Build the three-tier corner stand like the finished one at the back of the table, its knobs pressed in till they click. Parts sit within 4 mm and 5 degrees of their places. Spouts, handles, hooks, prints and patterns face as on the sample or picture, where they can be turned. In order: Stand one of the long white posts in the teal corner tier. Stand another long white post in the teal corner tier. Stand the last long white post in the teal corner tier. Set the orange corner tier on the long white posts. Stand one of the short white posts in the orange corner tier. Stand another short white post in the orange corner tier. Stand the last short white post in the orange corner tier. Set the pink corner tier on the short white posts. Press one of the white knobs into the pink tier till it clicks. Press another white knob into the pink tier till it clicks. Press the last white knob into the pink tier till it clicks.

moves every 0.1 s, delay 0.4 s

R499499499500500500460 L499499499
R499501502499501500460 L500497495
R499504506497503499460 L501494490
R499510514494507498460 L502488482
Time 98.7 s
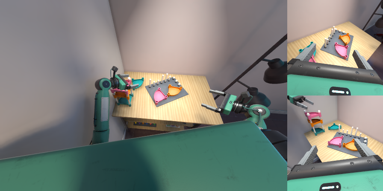C556 R597627331430534563563488577110e601641217 L481629370570544556563500422110e439650258

R499516522491511496473 L503482473
R500521529489513496500 L505478466
R500523533488515495500 L506476461
R500525534486516495500e501505526 L506476462
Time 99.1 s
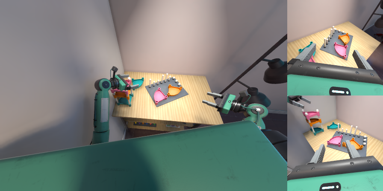C556 R597628333432536563565490576061e602641218 L481628368570545556563500422110e439650258

R500525534486517495500e499506531 L505479466
R500525534486517495500e498506534 L503483473
R500526533486516495500e497506537 L502489482
R501525533486516495500e494506540 L501493490
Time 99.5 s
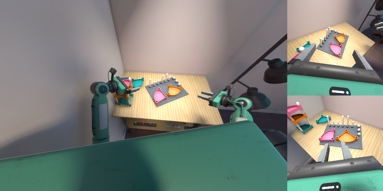C556 R597639347448552568579498562034e604642224 L483618353569544557563500422110e441652251

R501525533486516495500
R500524532486516495500
R500524531486516495500
R499522529487516495500e494497543 L499499498
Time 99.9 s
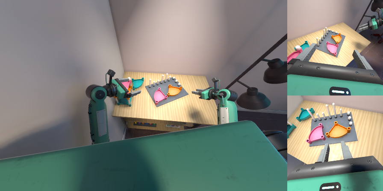C556 R597650360466568565590503544034e603645239 L485612344569544557563500422110e443653247

R499519526489514495500e506490538
R500514519492510496500e512487529
R501509512494507498500e510490520
R500504505497504499500e504495512
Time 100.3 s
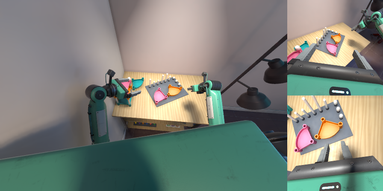C556 R598661374485582555598504521034e600646257 L485611342570545556563500422110e443653247

R499500501e501498506
hold
hold
hold
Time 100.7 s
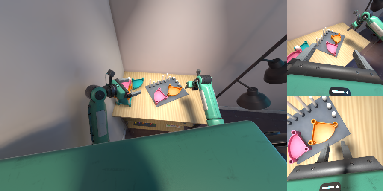C556 R598669384498590543600500503034e603642270 L485611342570545556563500422110e443653247

R499499499
hold
R498499498 L498499498
hold
L499499498
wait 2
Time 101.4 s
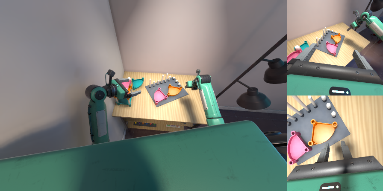C556 R598669384499590543600500503034e603641271 L485611342570544556563500422110e443653247

Re504497502
R499498499e520489501
Re535479502
Re541473503
Re539470505
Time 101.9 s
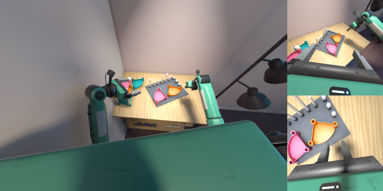C556 R597669384499590543600500503034e603641270 L485611342570544556563500422110e443653247

Re537468507
Re534467508
Re530466510
Re527465511
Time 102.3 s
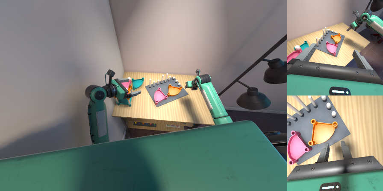C556 R597669384499590543600500503034e616634271 L485611342570544556563500422110e443653247

Re523466512
Re520467512
Re516468513
R500498499e514469513
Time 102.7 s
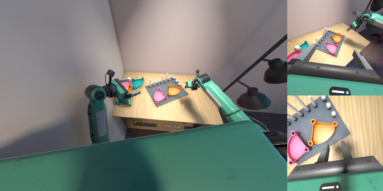C556 R597669384499590543600499503034e630620273 L485611342570544556563500422110e443653247

Re511471513
R499499498e509473512
Re506476512
Re505477512
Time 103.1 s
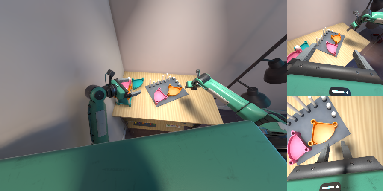C556 R597669384499590543600499503034e640605278 L485611342570544556563500422110e442653247

R500498499e503479512
Re502481511
hold
Re500494504
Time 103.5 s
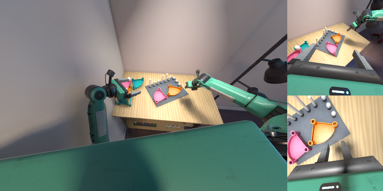C556 R597669384499590543600500503034e644593283 L485611342570544556563500422110e442653247

R499499498
hold
hold
B500499501
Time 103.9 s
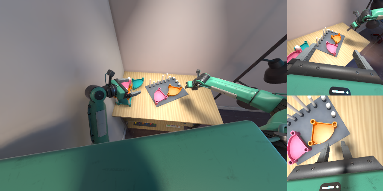C556 R597669384499590543600499503034e645585287 L485611342570544556563500422110e442653246

B503493509
B508482523
B513470539
B518460553
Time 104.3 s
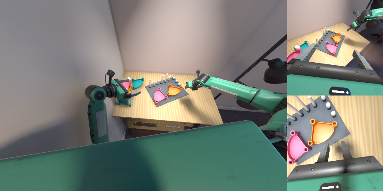C556 R597669384499590543600500503034e645584287 L485611342570544556563500422110e442653246

B522453562
B524449567
B524449568
R498497498500500500500 B523452565
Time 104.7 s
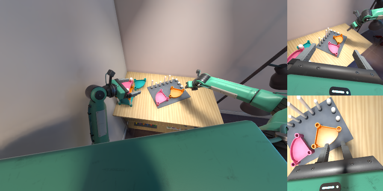C555 R598668385499590543600499503034e647585289 L486611343570544556563500422110e444653248

B519458556
B514468544
B509479528
B504491512
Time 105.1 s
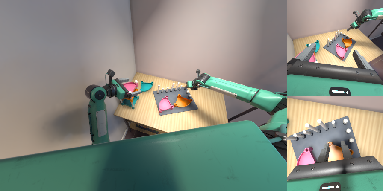C556 R597669384499590543600500503034e644585287 L485611342570545556563500422110e442653247

hold
hold
hold
hold
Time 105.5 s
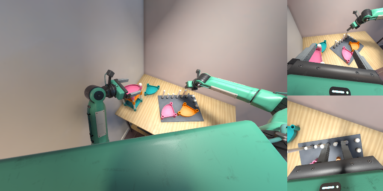C556 R596669383499590543600500503034e644584286 L484611341570545556563500422110e441653245

hold
hold
R498498498
hold
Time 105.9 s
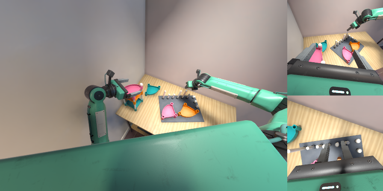C556 R598668384499590543600500503034e646584288 L485611342570544556563500422110e443653247

hold
R499511500
R500524500
R500532500
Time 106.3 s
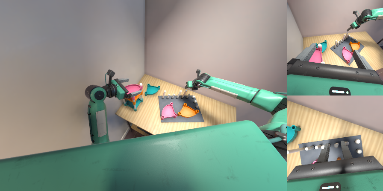C556 R597669384499590543600500503034e645584287 L485611342570544556563500422110e442653246

R500533499
R499528499
R499520498
R499510499
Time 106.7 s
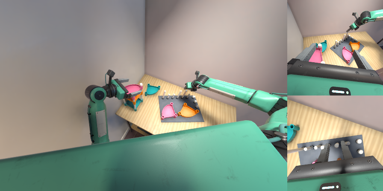C556 R597672384499590543600500503034e644587288 L485611342570544556563500422110e443653247

hold
hold
R500498498500500500466
hold
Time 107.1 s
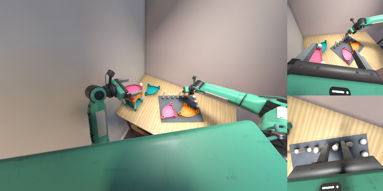C556 R597687384499590543600500503034e641593289 L485611342570544556563500422110e442653246

hold
hold
hold
hold
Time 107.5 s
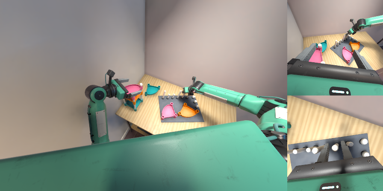C556 R597688384499590543600500503024e640594289 L485611342570544556563500422110e442653246

hold
hold
R499498499
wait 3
R499491499
R499484499
R499476499
R497472501
R492473508500499500500
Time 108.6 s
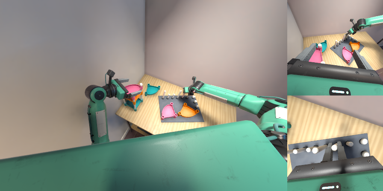C556 R597687384499590543600500503014e640594289 L485611342570544556563500422110e442653246

R485478515
R476485523500498500500e485505522
R469490530500497500500
R462493531500496500500
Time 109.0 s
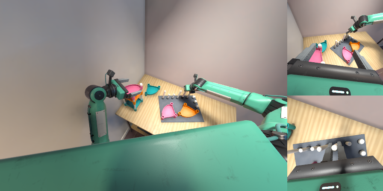C556 R597679385499590543600500503014e643590288 L485611342570544556563500422110e442653246

R459494529501496499500
R456495527501496499500
R454496524501497500500
R453497521500497500500
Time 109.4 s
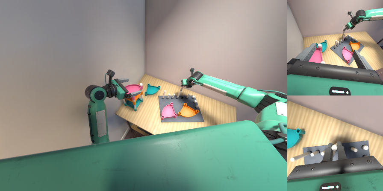C556 R588672395497590543600500507014e637591297 L485611342570544556563500422110e442653246

R452497518500496500500
R451498515501496500500
R450499513501496500500e464505523
R449500510500496500500
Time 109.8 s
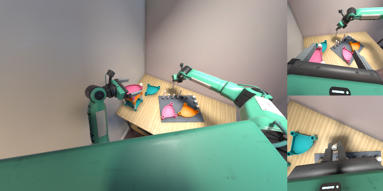C556 R570671407495590543599500512014e624597309 L485611342570544556563500422110e443653246

R448500508500496500500
R448502504501496500500
R449502503501496500500
R453503501500497500500
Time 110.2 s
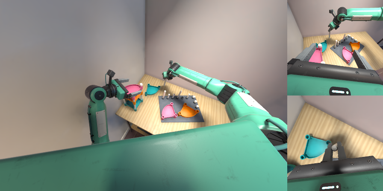C556 R549671414492590542598500518014e610600319 L485611342570544556563500422110e443653246

R458504501500498500500
R469504501500498500500
R480502500
R491500499
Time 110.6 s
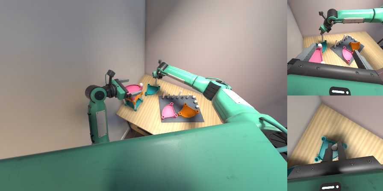C556 R527672417490590542597500524014e594603326 L485611342570544556563500422110e443653246

hold
hold
hold
hold
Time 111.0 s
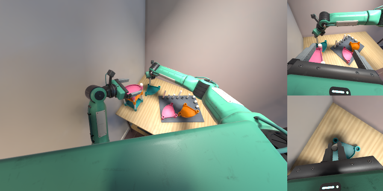C556 R514674418489590541596500526014e583604329 L486611342570544556563500422110e443653246

hold
R499500504
R498501509
R497501511
R497501509
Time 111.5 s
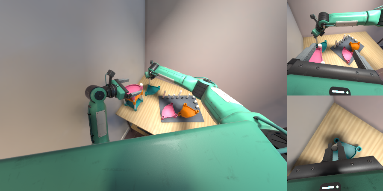C556 R512674418489590541596500527014e582604329 L485611342570544556563500422110e443653246

R498504505
R499506501
R499508499
R500509498
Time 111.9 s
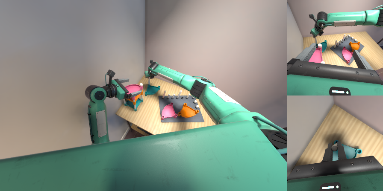C556 R512675421488590541596500527014e579604330 L485611342570544556563500422110e443653246

R500510498
R500511499
R500512499
R500516499
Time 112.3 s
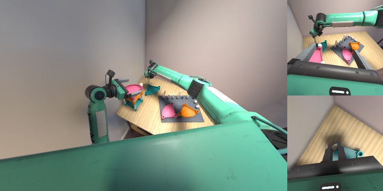C556 R511678423489590541596500527014e576604330 L485611342570544556563500422110e443653246

R501518500
R501517500
R501514500
hold
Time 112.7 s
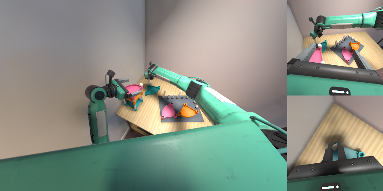C556 R511681424489590542596500527014e574606330 L485611342570544556563500422110e443653247

hold
hold
R501506499
R500500498
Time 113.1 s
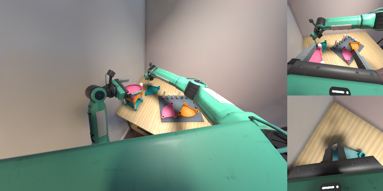C555 R511684425488590541596500527014e572607331 L485611343570544556563500422110e443653248

R500499499
R500499498501499500520
hold
R500498498
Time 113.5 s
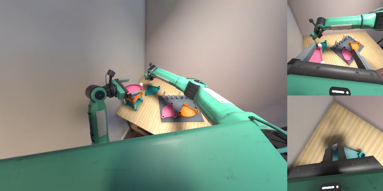C555 R511684424488590541596500527014e572607331 L485611343570544556563500422110e443653248

hold
hold
hold
R500491499
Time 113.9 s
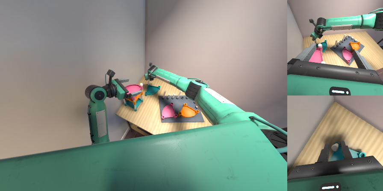C556 R512684423488590542596500527034e573607329 L485611342570544556563500422110e443653246

R500482498500501500500
R504472497
R509467493500502500500
R521469488500504500500
R531476482499506500500
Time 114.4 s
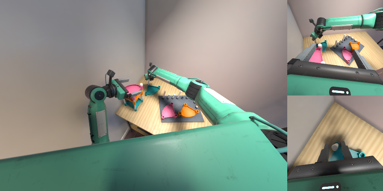C556 R512683423488590542596500527034e574606329 L485611342570544556563500422110e443653246

R540484478499507500500
R545491475499508500500
R548497473499509500500
R549500473500509500500
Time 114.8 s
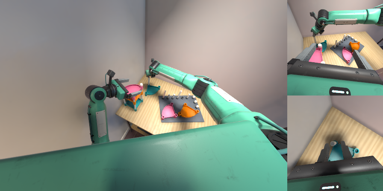C556 R516670420490590542597500524034e584602329 L486611342570544556563500422110e443653246

R549503472500509500500
R548503473499508500500
R548504473499508500500
R547506473500509500500e534491475
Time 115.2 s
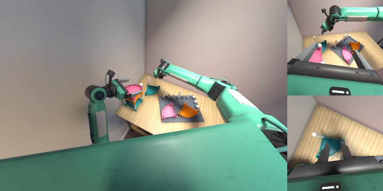C556 R535666411495590542599500512034e603601322 L485611342570544556563500422110e443653246

R547507473500509500500
R547507473499508500500
R544509475499508500500
R538509478499507500500
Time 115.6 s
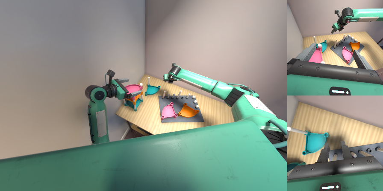C556 R556667399500591542600500500034e621600310 L485611342570544556563500422110e443653246

R527507483500505500500
R517505489500503500500
R508502494
hold
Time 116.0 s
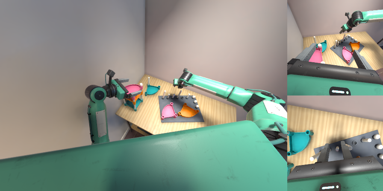C556 R576671388505591541599500487034e634595299 L485611342570544556563500422110e443653246

R499499499
hold
R499500499
R500508500
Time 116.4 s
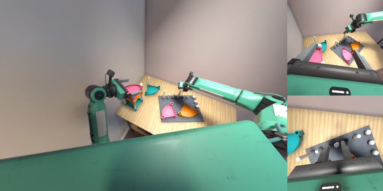C556 R585674384507591541598500481034e638593294 L485611342570544556563500422110e442653247

R501517501501499499500
R500523500
R499524500
R499520499
R500514499
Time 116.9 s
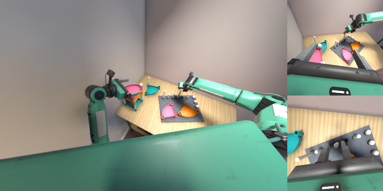C556 R585674384507591541598500481034e638594294 L485611342570544556563500422110e443653246

R500507499
hold
hold
R499498499500500500466
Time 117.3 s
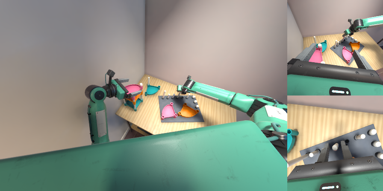C556 R585686384508591541598500482034e635599294 L485611342570544556563500422110e443653246

hold
hold
hold
hold
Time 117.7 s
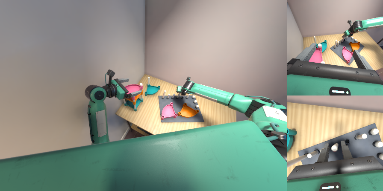C556 R586688384508591541598500482034e634600294 L485611342570544556563500422110e443653246

hold
R499491499
R499482499e504490502
R497469500500499500500
R494460502500496500500
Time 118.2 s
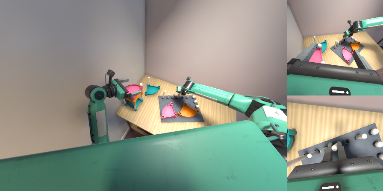C556 R586688384508591541598500482014e634600294 L485611342570544556563500422110e443653246

R487458508500492500500
R479462513499488500500
R469470518499484500500
R462479521500482500500
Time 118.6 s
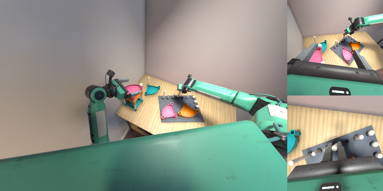C556 R585679385507591541599500484014e636596294 L485611342570544556563500422110e442653246

R456488519501481500500
R453494516501481500500
R451499512500481500500e474506525
R450502509500481500500
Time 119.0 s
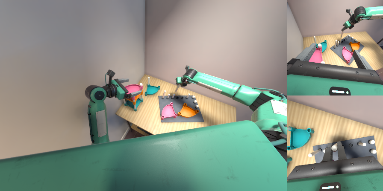C556 R577665390500591541600500500014e636592299 L485611342570544556563500422110e442653246

R449505504500481500500
R449507500500482500500
R449508496500482500500
R450509493500481500500
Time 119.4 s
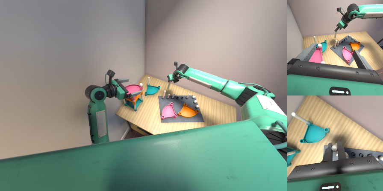C556 R555663398487591539595500532014e626594308 L485611342570544556563500422110e443653246

R451511489500481500500
R453512487500482500500
R456512487500483500500
R461512488500485500500
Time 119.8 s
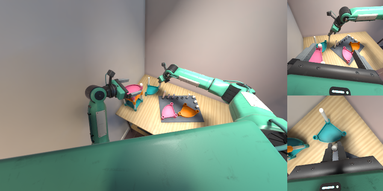C556 R536666399478591535584500554014e615598316 L485611342570544556563500422110e443653246

R471509490500489500500
R482505493500494500500
R491502496500497500500
hold
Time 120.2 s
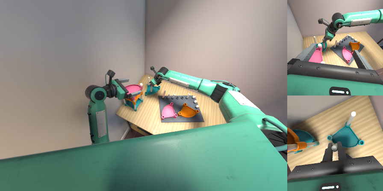C556 R514672394468591527564500577014e604602321 L485611342570544556563500422110e443653246

R500499499
hold
hold
hold
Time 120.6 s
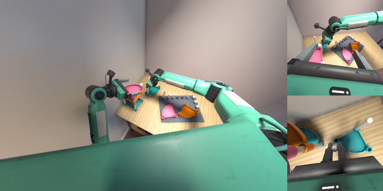C556 R507674391466591524557500582014e599604323 L485611342570544556563500422110e443653246

R495500502
R490501505
R489501505
R491502504
R494504502
R498506500
